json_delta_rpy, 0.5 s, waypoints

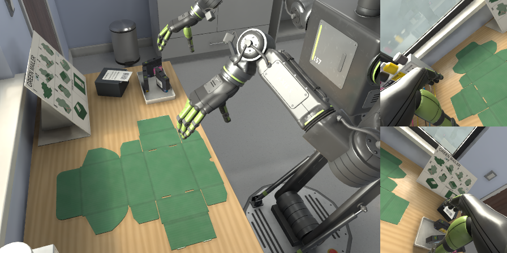R 458 -391 1060, 14 -4 -99, 97 -17 14, 96, tips 15 -12 123, 21 106 124, 4 106 125, -13 107 122, -28 104 102. L 521 113 1124, 0 0 -100, -100 0 0, 96, tips 15 12 123, 21 -106 124, 4 -106 125, -13 -107 122, -28 -104 102. Base. Camera 723 672 1641, -21 -72 -66, -96 29 -1

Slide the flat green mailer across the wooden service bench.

{"right": {"position": {"x": 13.3, "y": -25.0, "z": -50.0}, "rotation": {"roll": 1.0, "pitch": -7.3, "yaw": -4.1}}, "left": {"position": {"x": 0.0, "y": 0.7, "z": -0.3}}, "base": {"forward": -0.2, "left": -0.2, "turn_left": 0.0}}
